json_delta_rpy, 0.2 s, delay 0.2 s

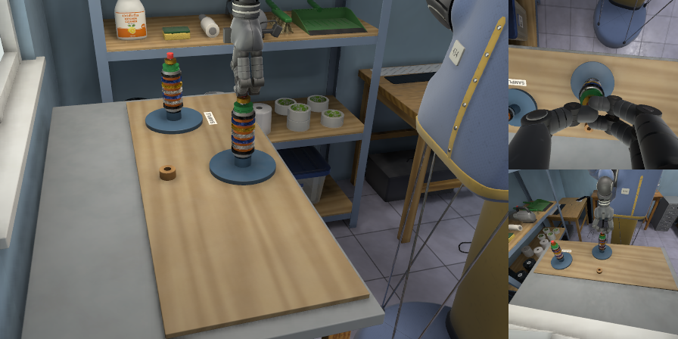R 614 -131 218, 1 0 -100, -18 98 0, 0, tips 0 -4 152, 15 2 156, -15 2 156. Base. Camera 732 974 668, -11 -85 -51, -99 12 2

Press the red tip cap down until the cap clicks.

{"arm": {"position": {"x": 0.0, "y": -1.1, "z": 37.5}, "grip": 0.58, "thumb": {"thumb_x": 0.0, "thumb_y": -19.7, "thumb_z": 0.3}, "index": {"index_x": 0.0, "index_y": 9.2, "index_z": 2.4}, "middle": {"middle_x": 0.0, "middle_y": 10.5, "middle_z": 2.5}}}
